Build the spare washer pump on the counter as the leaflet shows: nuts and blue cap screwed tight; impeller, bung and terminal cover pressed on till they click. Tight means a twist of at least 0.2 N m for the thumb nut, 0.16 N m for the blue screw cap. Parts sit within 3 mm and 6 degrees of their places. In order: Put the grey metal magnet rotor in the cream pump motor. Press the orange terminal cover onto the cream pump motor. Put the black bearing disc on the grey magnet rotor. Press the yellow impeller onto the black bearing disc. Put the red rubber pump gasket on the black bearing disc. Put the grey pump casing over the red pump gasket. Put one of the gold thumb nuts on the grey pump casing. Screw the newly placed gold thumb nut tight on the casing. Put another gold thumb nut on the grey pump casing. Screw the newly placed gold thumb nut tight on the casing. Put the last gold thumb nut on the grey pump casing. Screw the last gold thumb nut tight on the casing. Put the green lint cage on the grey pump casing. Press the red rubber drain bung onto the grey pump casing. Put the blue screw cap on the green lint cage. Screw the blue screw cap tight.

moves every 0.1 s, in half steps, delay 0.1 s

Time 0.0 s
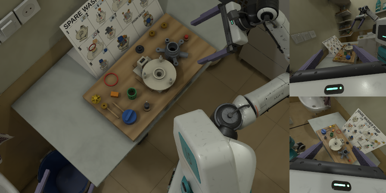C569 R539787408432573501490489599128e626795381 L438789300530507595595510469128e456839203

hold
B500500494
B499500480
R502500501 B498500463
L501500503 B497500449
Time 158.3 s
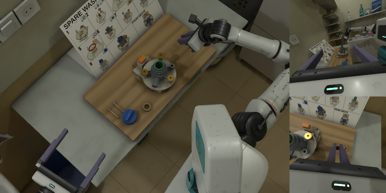C569 R530842439454585527549499587014e628802393 L448789327554507584583510446128e440839228

R460454405496414505500e491494509
R462460410499426511500e492494507
R467468419500440513500e496498505
R474482437499460513500e497500503
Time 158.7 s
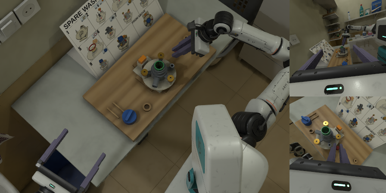C569 R522833419442581497495500600014e627801395 L448789327554507584583510446128e440839228

R482498459498476508500
R490502478
hold
R500500500500500500500
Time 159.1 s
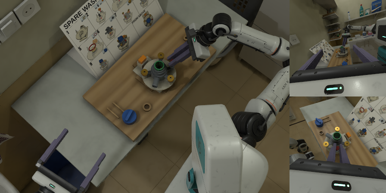C569 R519832414440579490484500599014e627801395 L448789327554507584583510446128e440839228

hold
R500504500
R502516501
R503526503
R501524503
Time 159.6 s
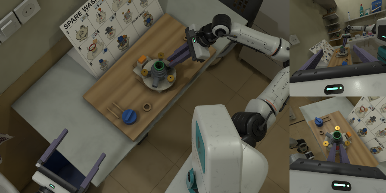C569 R519836414440579490484500599014e627801394 L448789327554507584583510446128e440839228

R500516500
R500512500
R501514503
R501512503
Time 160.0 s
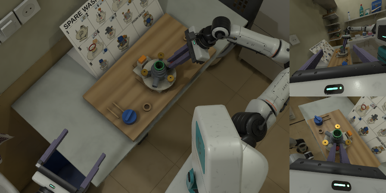C569 R519838414439579490484500599014e628802394 L448789327554507584583510446128e440839228

hold
hold
R501514503
R501520503
R501526503
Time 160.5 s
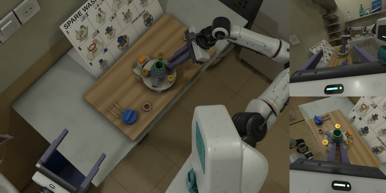C569 R519838414439579491484500599014e628802393 L448789327554507584583510446128e440839228

R501530503
R501524503
hold
hold
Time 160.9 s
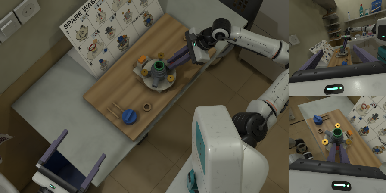C569 R519839414439578491484499599014e629802393 L448789327554507584583510446128e440839228

R501512503
R502504501
R502500501
R501498503
hold
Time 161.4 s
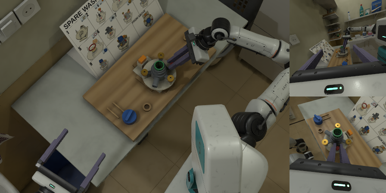C569 R519839414440579490484500599014e628802393 L448789327554507584583510446128e440839228

hold
R502500501
R502504501502500501510
hold
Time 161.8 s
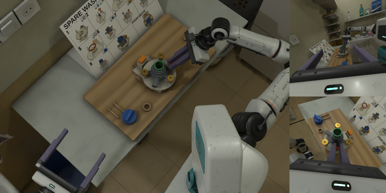C569 R519839414439579491484500599014e628802393 L448789327554507584583510446128e440839228

hold
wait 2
R500500500
hold
hold
